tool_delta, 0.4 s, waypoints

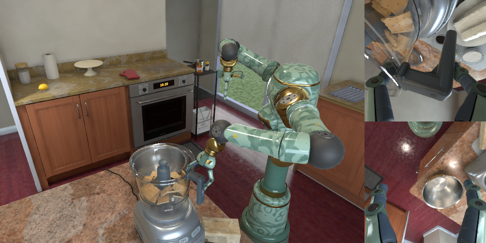R 181 397 996, 0 100 0, -21 0 -98, 83, tips 0 -50 96, 0 49 97. L 44 518 602, -40 90 -15, 78 25 -58, 52, tips 0 34 96, 0 -29 98. Camera 832, 0 47 88, 100 -1 0

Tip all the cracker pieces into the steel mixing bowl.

R499500500500500500500 L466446500503507543485t500465491i500546472
